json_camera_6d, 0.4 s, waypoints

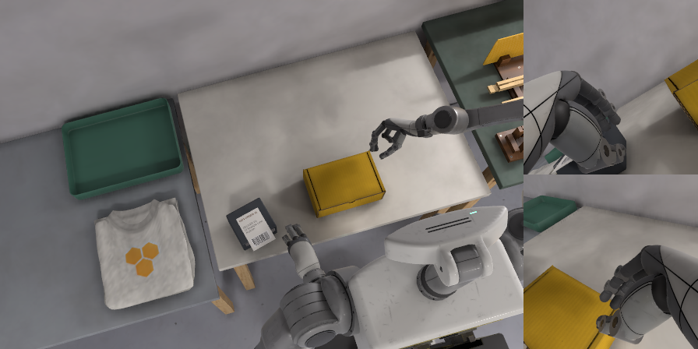R 355 -72 1532, -41 72 56, -57 -68 47, 17, tips 16 33 134, 26 67 135, 7 66 135, -11 43 71. L 100 183 1513, -24 -28 93, 39 85 36, 26, tips 15 -29 134, 25 -71 135, 7 -72 135, -11 -44 72. Base. Camera 1561, -6 -37 -93
{"right": {"position": [0.355, -0.072, 1.532], "rotation": [-0.717, 0.126, -0.686, -0.566, -0.679, 0.467], "gripper": 0.017, "thumb": [0.016, 0.033, 0.134], "index": [0.026, 0.067, 0.135], "middle": [0.007, 0.066, 0.135], "ring": [-0.011, 0.043, 0.071]}, "left": {"position": [0.100, 0.183, 1.513], "rotation": [0.891, -0.444, 0.090, 0.387, 0.849, 0.359], "gripper": 0.026, "thumb": [0.015, -0.029, 0.134], "index": [0.025, -0.071, 0.135], "middle": [0.007, -0.072, 0.135], "ring": [-0.011, -0.044, 0.072]}, "base": [0.000, 0.000, 0.000]}

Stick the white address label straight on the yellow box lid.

{"right": {"position": [0.356, -0.072, 1.532], "rotation": [-0.708, 0.136, -0.693, -0.577, -0.676, 0.458], "gripper": 0.015, "thumb": [0.016, 0.036, 0.134], "index": [0.026, 0.066, 0.135], "middle": [0.007, 0.065, 0.135], "ring": [-0.011, 0.043, 0.070]}, "left": {"position": [0.028, 0.228, 1.492], "rotation": [0.876, -0.466, 0.125, 0.374, 0.819, 0.435], "gripper": 0.025, "thumb": [0.015, -0.030, 0.134], "index": [0.026, -0.072, 0.135], "middle": [0.007, -0.071, 0.135], "ring": [-0.011, -0.044, 0.071]}, "base": [0.000, 0.000, 0.000]}
